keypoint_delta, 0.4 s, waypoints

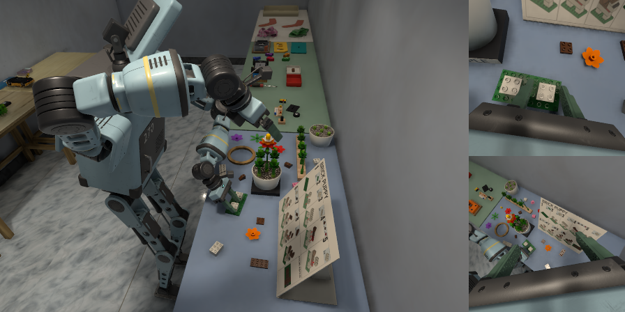R 57 422 642, 46 82 34, 59 0 -81, 110. L -30 944 835, 59 78 -19, -32 0 -95, 52. Base. Camera 1753, -2 63 78, 100 3 0

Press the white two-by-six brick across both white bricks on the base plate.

R501501500499499500499500500 L500492501498501500500500499 B500500500
